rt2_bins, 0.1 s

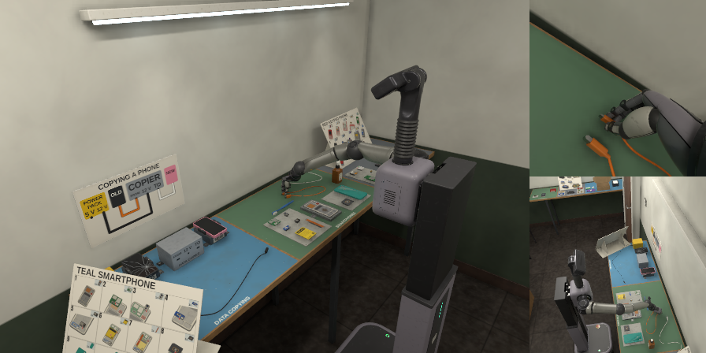R 700 -124 13, 7 14 -99, 92 -38 1, 4, tips 12 31 105, 21 45 106, 5 48 105, -8 34 56. Base. Camera -384 1112 917, 63 -64 -44, -73 -69 -5

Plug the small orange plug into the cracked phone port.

0 128 128 128 128 128 128 255 128 128 128 128 128 128 128 128 127 128 128 127 128 128 128
